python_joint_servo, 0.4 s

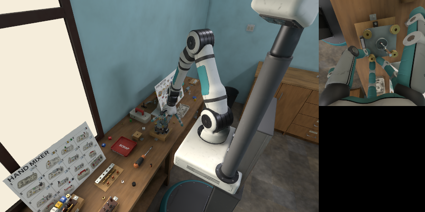R joints 31 27 132 23 20 9, 407 -170 121, 10 10 -99, 48 -88 -4, 24, tips 0 -20 147, 108 -35 134, 12 16 147, -11 17 147, -107 -35 134. Torso joints 742. Base. Camera -21 662 958, 41 -69 -60, -85 -52 2
arm.servo_j([0.545, 0.477, 2.301, 0.393, 0.358, 0.156])
arm.gripper.move(0.024)
arm.move_thumb(0.000, -0.020, 0.147)
arm.move_index(0.108, -0.035, 0.134)
arm.move_middle(0.012, 0.016, 0.147)
arm.move_ring(-0.011, 0.017, 0.147)
arm.move_little(-0.107, -0.035, 0.134)
torso.move(0.742)
base.move(0.000, 0.000, 0.000)

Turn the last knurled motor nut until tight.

arm.servo_j([0.534, 0.514, 2.222, 0.256, 0.489, -0.463])
arm.gripper.move(0.001)
arm.move_thumb(0.000, -0.013, 0.147)
arm.move_index(0.112, -0.037, 0.129)
arm.move_middle(0.008, 0.011, 0.147)
arm.move_ring(-0.008, 0.011, 0.147)
arm.move_little(-0.112, -0.037, 0.129)
